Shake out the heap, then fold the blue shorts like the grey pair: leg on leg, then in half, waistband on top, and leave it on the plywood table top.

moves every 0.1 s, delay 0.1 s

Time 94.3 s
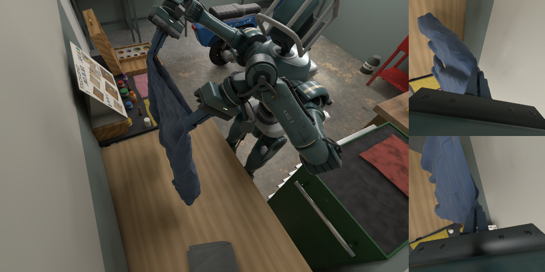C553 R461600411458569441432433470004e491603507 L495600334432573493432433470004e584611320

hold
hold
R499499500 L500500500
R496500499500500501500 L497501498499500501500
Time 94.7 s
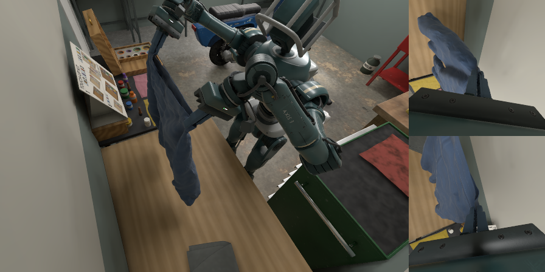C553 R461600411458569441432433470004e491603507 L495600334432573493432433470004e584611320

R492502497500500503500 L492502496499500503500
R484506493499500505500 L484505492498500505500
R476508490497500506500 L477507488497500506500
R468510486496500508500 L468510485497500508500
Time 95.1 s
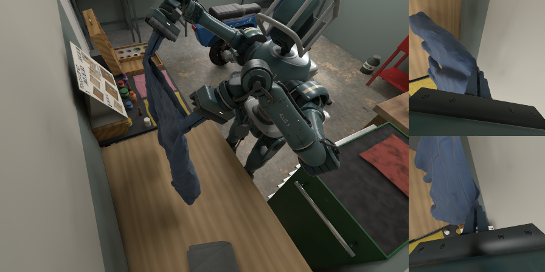C553 R456601409455566440435430471004e490604506 L490601331429569491435430472004e583613320

R462512483496500510500 L462512483496500510500
R457514480496500512500 L457514479495500512500e491514500
R453515478495500514500 L453515477494500513500e488513502
R450515477494500514500 L450516476494500514500
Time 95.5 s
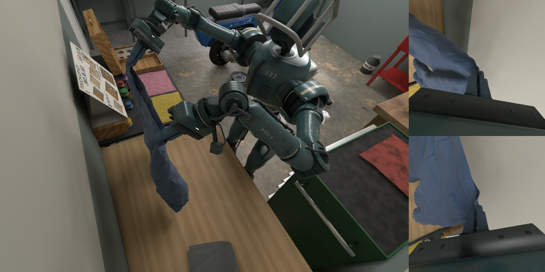C553 R440606401447555436446420476004e488610503 L474607324420558488446420476004e579617320

R448516476494500514500 L448516476494500515500
R449515477494500514500 L449516476494500515500
R450516477495500515500 L451515476493500514500
R455514479495501514500 L456513478494500513500
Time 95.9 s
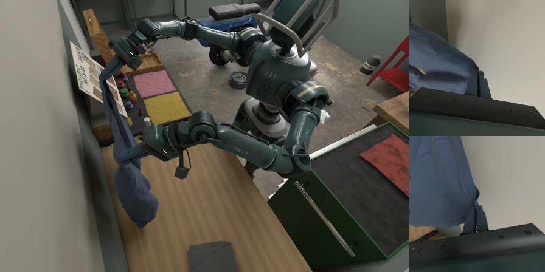C553 R419613391438538431462409483004e485617494 L452614314410540484462409483004e570624323

R459512481495501512500 L460511481495500512500
R465509485496500510500 L467509483495500510500
R472507488496500508500 L473507486496499508500
R480504492497501506500 L481505490497499506500
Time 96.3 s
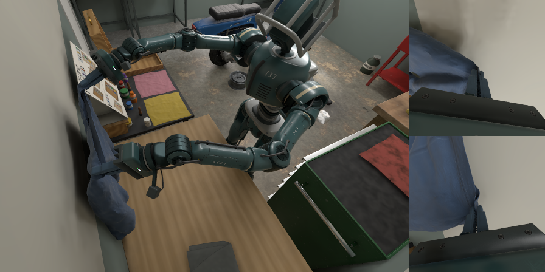C553 R403618383434524429476403489004e486624480 L436618306405526482476403490004e559629330

R488504496499501504500 L489504494498500504500
R497509500 L499510499500500502500
R505518503500500499500 L506517502501500499500
R510524505501500497500 L510523503501500497500e515509487
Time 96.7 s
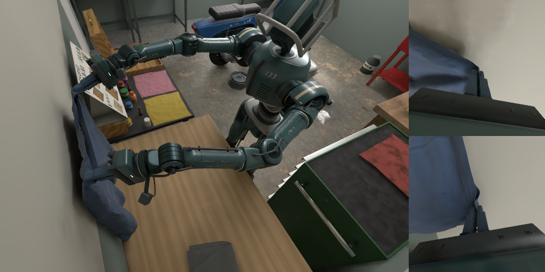C553 R399622381432520429480402491004e487626474 L433622304404521481480402491004e555631334

R512525506502500496500 L512526505502500496500e517509486
R514526506502500496500e496508521 L515526506502500496500
R516527507502500495500e496508521 L517527507502500495500
R519527508502500494500e497508523 L520527508502500495500
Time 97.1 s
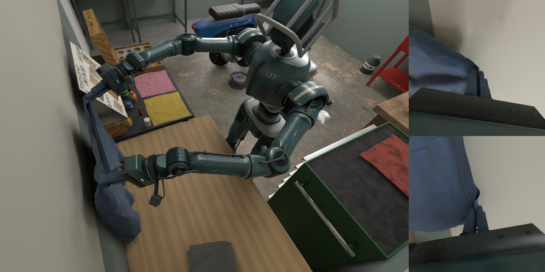C553 R404632384434526430475404489004e485630482 L438633306406527482474404489004e561635328

R523529510503500494500 L523528510503500494500
R526529511503500494500 L526529511503500494500
R528529512503500493500 L528530512503500493500
R530530513503500492500 L530531513503500492500
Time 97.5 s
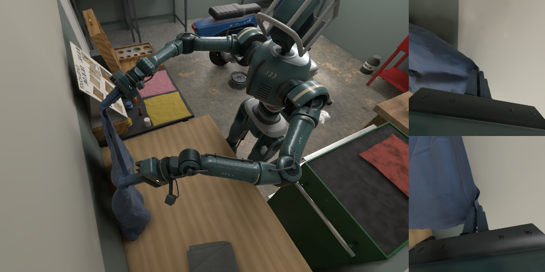C553 R414644388436534431467407485004e484634492 L447644310408535482467407485004e570639323

R532532514503500492500 L532532514504500492500
R532532514503500492500 L533533514504500492500
R533534514504500492500 L533534514504500492500
R533535514504500492500 L533535514503500492500
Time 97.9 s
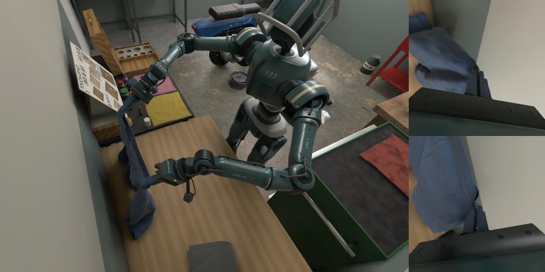C553 R427657394441544433456412481004e484640501 L460657316413546484457412481004e581643318

R533536514503500493500e503510517 L534537514503500492500
R534537514503500493500 L534538515504500492500
R534537515504500492500 L535538515504501493500
R535538515504500492500 L536538515503501493500
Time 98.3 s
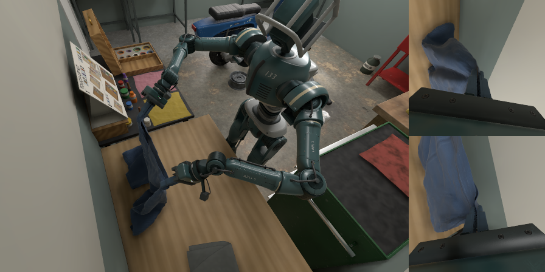C553 R441673400446553435448418477004e485645509 L474673322418556487448418477004e591647316

R536538515503500493500 L536539515503500492500
R535538515503500492500 L536538515504500492500
R535539515504500492500 L536539516504500492500
R536538515504500492500 L536538516504500492500
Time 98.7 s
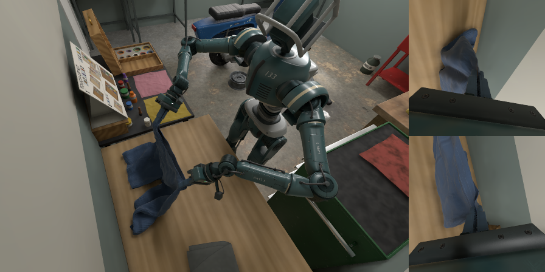C553 R455689406452562438439426473004e488651516 L489689329425565490439425473004e602649315

R537538516504500492500e507512511 L537538516504500491500e517499500
R536538516504500491500e507512509 L537538515504500491500
R535538515504500491500e507513508 L536537515503500491500
R535538515504500491500e508515507 L536539515504500491500
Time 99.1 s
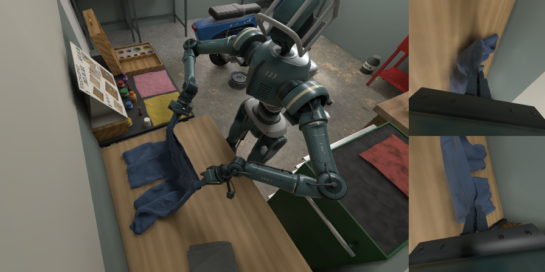C553 R470705413460571442430435469004e491657520 L504705335433574494431435469004e610650315

R535537515504500491500e508514507 L535537515504500491500
R535537515504500491500e508513506 L535537515504500490500
R534535515504500491500 L534535515504500491500
R533533514504500491500 L533534515504500491500
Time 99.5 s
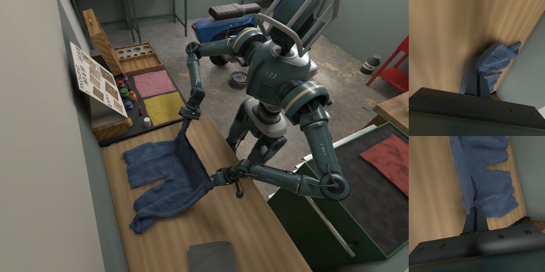C553 R485721419469578446423446466004e494663523 L519721342444583498423446466004e615651315

R533532514504500491500 L533531514504501491500
R533530514504500491500 L534530514504500490500
R532528514504500491500 L533527514504500491500
R531526514504500491500 L532526514504500491500
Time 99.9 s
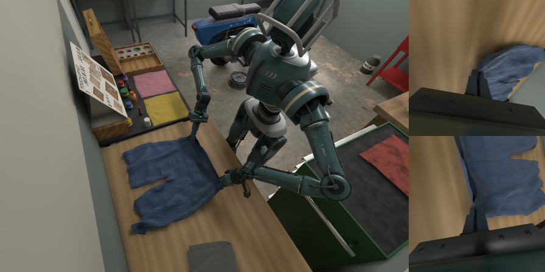C553 R499734425480585450417459463004e498669525 L533735348455589503417459463004e618653316

R531524514504500491500e505508502 L531524513504500491500
R531522514504500491500e505507502 L531522513504500491500
R530519513504500492500e506507502 L531519513504500491500
R530516513504500492500e506506503 L530515513503500492500
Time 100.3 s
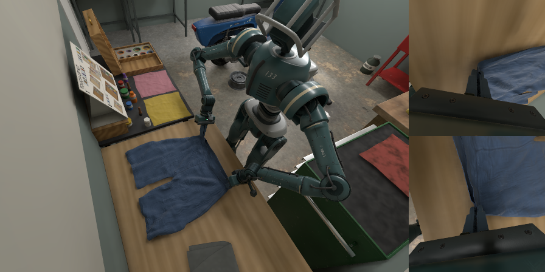C553 R512744431491589455412472461004e501673526 L546745353466594508412472461004e620654317

R528511512503500492500e505505503 L529512512503500492500
R527508512503500492500e504504504 L527508511503500492500
R526506512503500493500e504503503 L526505511503500492500
R525504511503500493500 L525503511503501493500
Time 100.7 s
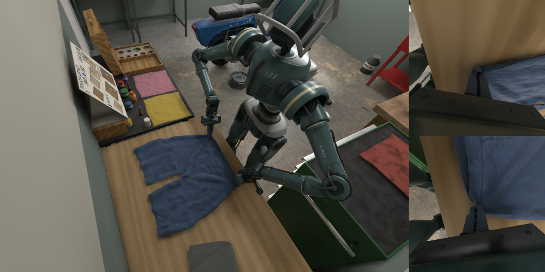C553 R524749436501591459410484460004e503675528 L557749359477597512410484460004e622655317

R522502509503500494500 L523503509503501494490
R513501505502500496500 L515503506502500496500
R505501502
hold
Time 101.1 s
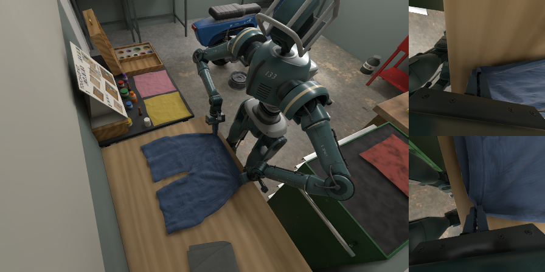C553 R531750439507592462409491460004e505676529 L565750362483597516409490460004e624653317

hold
R500500500
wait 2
R502500500500500500540 L502501500500500499540
R503499501500500500540 L504500501500500499540
R504499502500500500540 L503499502500500500540
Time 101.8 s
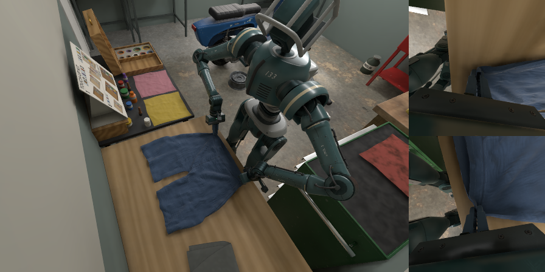C553 R531750439507592462409491460006e505676529 L565750362484597516409491460009e624653317

R504498502500500500540 L503498502500500500538
R504498501500500500532 L503498501
R503498501 L503498501
R503498501 L503498501
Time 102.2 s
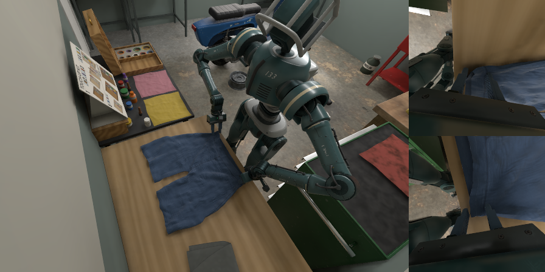C553 R533749440508592462409491460042e505677530 L567750363484597516409491460045e625653317

R503496502 L503497502
R501487503 L501487502
R499477504 L498477501
R496472504 L496472501
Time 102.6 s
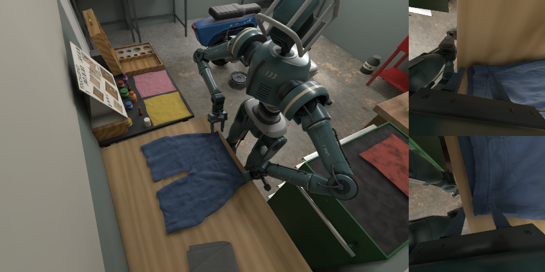C553 R534747441507592462409491460056e505676531 L568747363484597516409491460056e626651317

R495473503 L496475502
R494479502500502500500 L494482502500497499500
R493485502500505499500 L493490503499494498500
R489490501499508499500 L491495505499491497500
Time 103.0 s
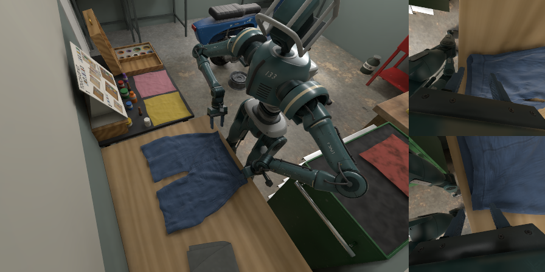C553 R532736442507592462408491461056e504671534 L566737364484598515409492459056e628647317

R486492499498510499500 L489497508499489496500
R482493497498512498500 L487497510499488496500
R478493495498513498500e498494502 L485497512499488496500
R474494494499513499500e496493500 L483497514498488496500e472518500
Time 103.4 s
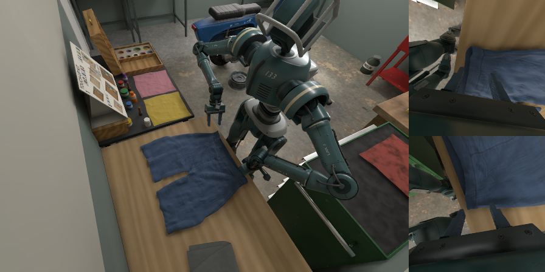C553 R527732442504591460404492474056e504668536 L562735367487598512416495445056e623652317

R470494493499514499500 L481497516498487495500
R467495491498514499500 L480498518498487495500
R465495490498514499500 L480499520499487495500
R462496489498514498500 L480498522499487496500
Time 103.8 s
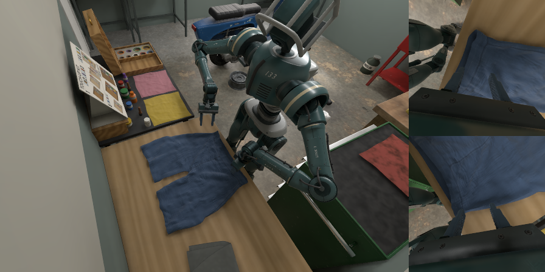C553 R514729439497590457400494494056e503666536 L554734374492599507428499431056e609660318

R460497489498515498500 L480498522498486496500
R460497488498515499500 L481499524498486495500
R460497488498515499500 L483500525498485495500
R461498489498515499500e493500489 L485500524498485496500
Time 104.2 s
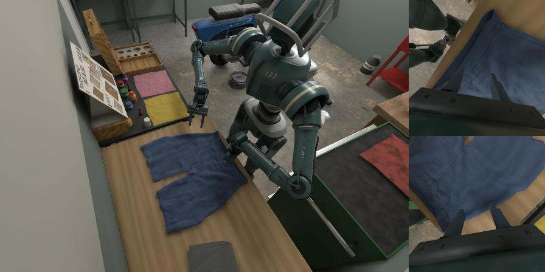C553 R498728434490589456401497516056e501666533 L546733383497600504443502418056e594670323

R462499490497515499500e493499489 L488500524498485497500
R465500491497515500500 L490500524499485498500e475513518
R467500491497515501500 L490501525498485500500
R467501491497515501500 L490502525498486501500
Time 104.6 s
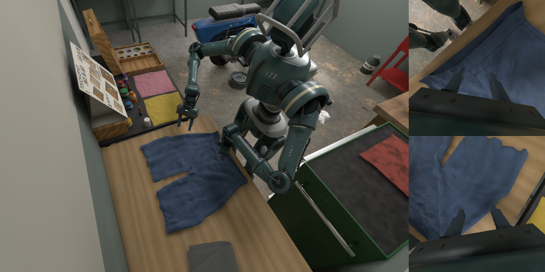C553 R482727429482588456407500538056e498667529 L540733394502600502464503407056e582677331

R467502491496515502500 L490502525498486500500
R469503492497514502500 L491502524498485500500
R469503492497514502500 L491502524498485500500
R470504492497514501500 L492503524499486501500
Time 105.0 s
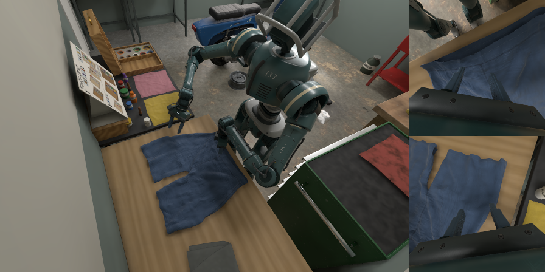C553 R468728426471586457418500557056e498670523 L536734404501600499484500401056e574683340

R470505493497514502500 L492503524499487501500
R471505493497513502500 L494503524498487500500
R472505493497512502500 L494503523498487500500
R474506493497512501500 L495504523498488500500
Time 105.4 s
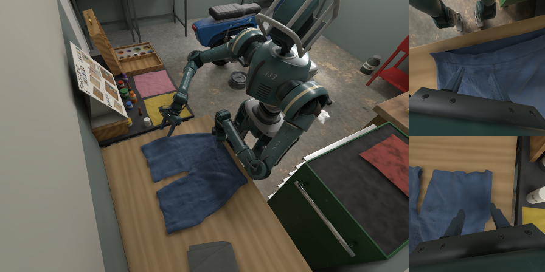C553 R456730422461583460431502572056e497673517 L533735414501600497505497400056e568688350

R476506494497512501500e498504484 L495504522499488501500
R477506494497511502500 L496503521499489501500
R477506494498510502500 L497503521499489500500
R478506494498510501500 L498504520499490500500e493504520
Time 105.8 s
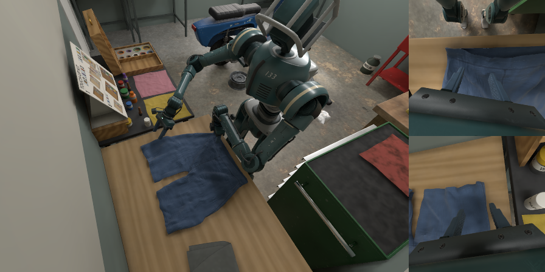C553 R445732420453581464444504583056e497676510 L531737424501600495522495403056e565692360

R479506495498510501500 L498504519499491500500
R481506496498509502500 L498504517499491500500
R484505496498508501500 L500503516499492500500
R491503497 L500502510
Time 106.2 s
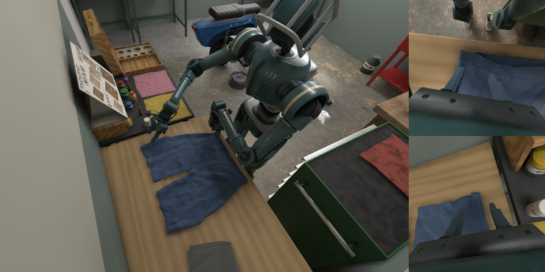C553 R437735417447579469456506590056e497678502 L530738432503600494536493407056e562694369

hold
L500500500
hold
R499500500500500501494 L500500501500500500492
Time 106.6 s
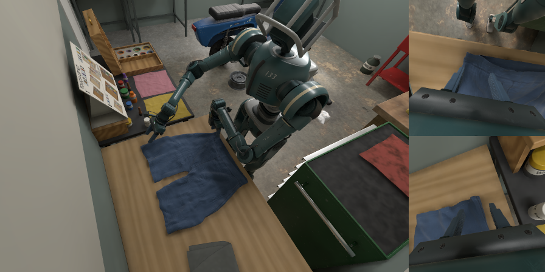C553 R434736416446579470460507591056e497678500 L530739434503600494540493408056e562695372

R498503499 L500502503
R496507498500500500500 L500505507
R494511497 L501508511
R493513495 L501511513
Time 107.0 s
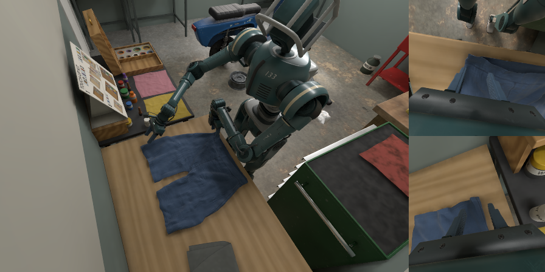C553 R433738416446579470460507591050e497679499 L530740436503600493540493408048e562695373

R493516495 L501514512
R493518496 L501516508
R495518498 L500517505
R497517498 L500516501
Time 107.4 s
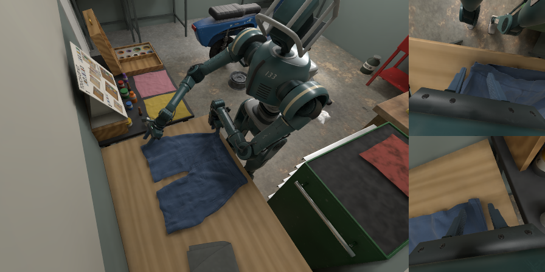C553 R430745414446579470460507591050e498680493 L530746441503600493540493408048e562696377

R498513499 L500513500
R499510500 L500510499
L500505500
R500502500
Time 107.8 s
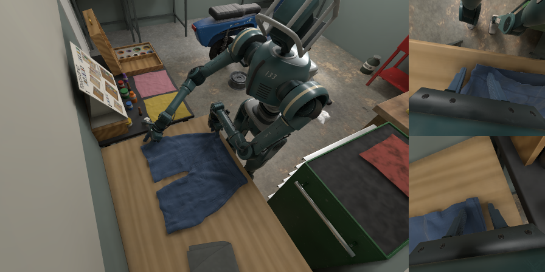C553 R430750414446579470460507591050e499681489 L530751441503600494540493408048e563698378

hold
hold
R500502500 L500503500
R500505500 L500505500
L500505500
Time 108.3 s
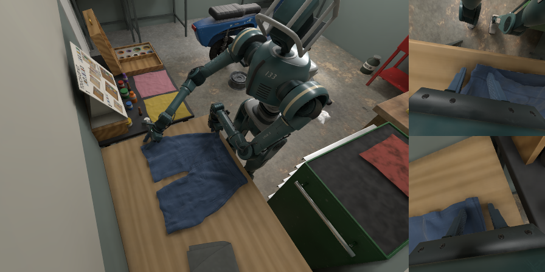C553 R429751414446579470460507591050e500682489 L530752441503600494540493408047e564698378

hold
hold
R500503499500500499494 L501504499500500500495
R501503498500500499488 L501504498500500500489
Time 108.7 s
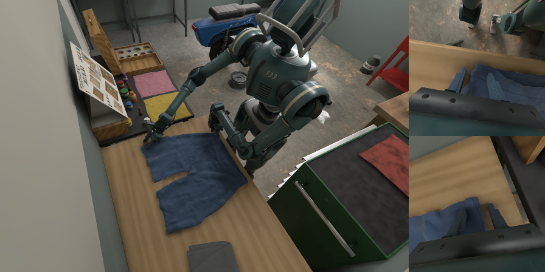C553 R429751414445578471460506591050e500682488 L530752441502600494540494408047e564698378

R502503495 L501504497
R502503495499500500493 L502504496499500499493
R502503495 L502504496
R501503497500500499493 L501504497500500500493
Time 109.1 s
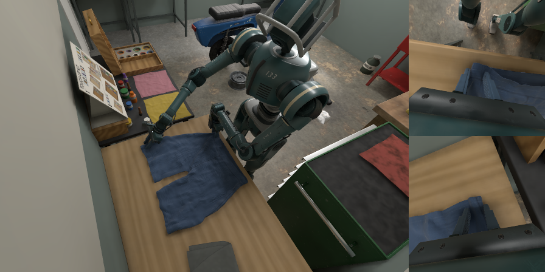C553 R430751413445578471460506592031e500682488 L530752440502600494540493408030e564698377

R501503497 L501504497
R500503499500500500494 L501504498501500500494
R501503498 L501504497
R501503499500500500493 L501504498500500500493
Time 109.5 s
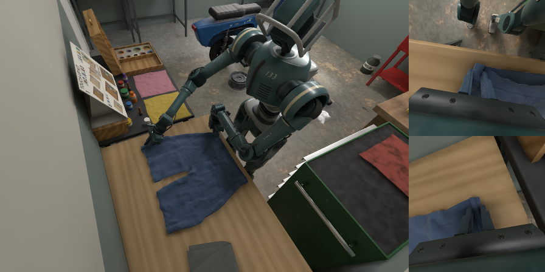C553 R430751411445578470460507591018e500682487 L531752439502600494540493408018e565698376

R501503498 L502504497
R501503499501500499494 L501504497500500500494
R501503499501500499494 L501504497501500499494
R500504499501500499495 L501504497
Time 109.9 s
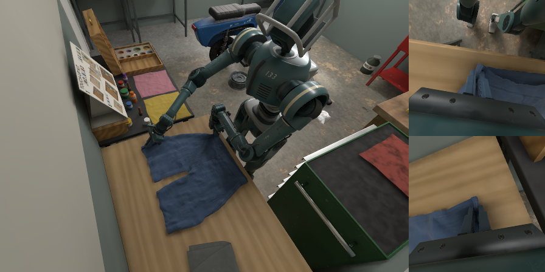C553 R431751410445578470460507591010e500682486 L531752438502600493540493408007e565698376

R500503500500500500495
R500504501
hold
hold
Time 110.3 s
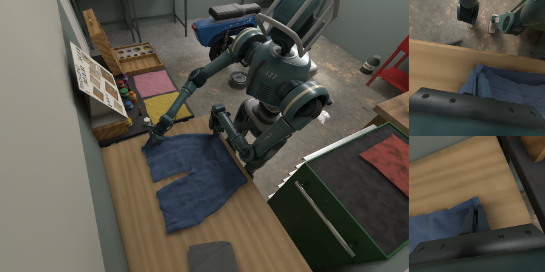C553 R431751410445578470460507591007e500682486 L531752438502600494540494408007e565698375

R501498499501501499500 L502500498
R502491498502501499500 L502496496500500500500e499498494
R502483495502500500500 L502490496501500501500e499496492
R503478493502500501500 L502485495502500501490
R505475490502500501500 L503482494
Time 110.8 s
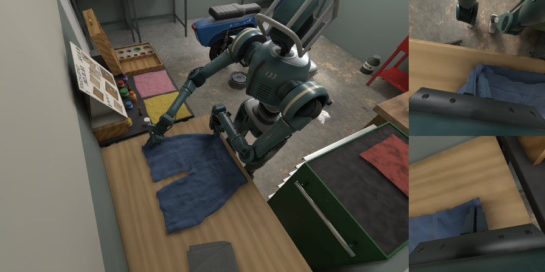C553 R432747409446579471460506592004e499681486 L532750437502600495540494408006e565697373

R506473487501499501500 L504481493502500500500
R507470484501498501500 L504480490503500501500
R509469481501498502500 L506479488503500501500
R511467476500498502500 L507479485503500501500
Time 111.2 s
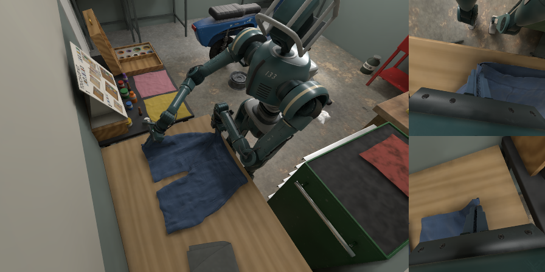C553 R434736404445579472459503591004e497678486 L533742433501600498540498408005e566696368

R512467474500498501500 L508478482503500501500
R513466472501498501500e492481484 L509478480504499501500
R514467470501498502500e491477481 L510479479504500501500
R514468469500497502500e495480479 L510480478504500502500e509489472
